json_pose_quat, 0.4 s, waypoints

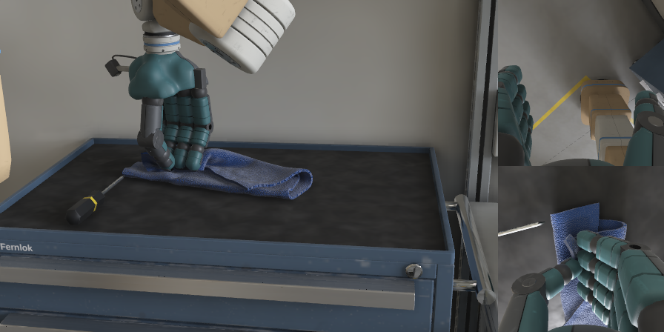R 452 -575 41, 0 -1 -100, 47 -88 1, 0, tips 0 -12 179, 43 5 183, 14 5 183, -14 5 183, -43 5 183. L 652 241 98, 0 0 -100, 0 -100 0, 156, tips 0 97 180, 43 -93 183, 14 -93 183, -14 -93 183, -43 -93 183. Camera -586 -41 407, 79 -53 -32, -57 -82 -3
{"right": {"position": [0.452, -0.575, 0.041], "rotation": [0.005, 0.970, 0.242, -0.001], "gripper": 0.000, "thumb": [0.000, -0.012, 0.179], "index": [0.043, 0.005, 0.183], "middle": [0.014, 0.005, 0.183], "ring": [-0.014, 0.005, 0.183], "little": [-0.043, 0.005, 0.183]}, "left": {"position": [0.652, 0.241, 0.098], "rotation": [0.001, -1.000, 0.000, 0.001], "gripper": 0.156, "thumb": [0.000, 0.097, 0.180], "index": [0.043, -0.093, 0.183], "middle": [0.014, -0.093, 0.183], "ring": [-0.014, -0.093, 0.183], "little": [-0.043, -0.093, 0.183]}}

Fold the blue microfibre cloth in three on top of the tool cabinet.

{"right": {"position": [0.427, -0.588, 0.040], "rotation": [0.005, 0.969, 0.247, -0.004], "thumb": [0.000, 0.016, 0.164], "index": [0.043, -0.007, 0.178], "middle": [0.014, -0.007, 0.178], "ring": [-0.014, -0.007, 0.178], "little": [-0.043, -0.007, 0.178]}, "left": {"position": [0.653, 0.241, 0.098]}}
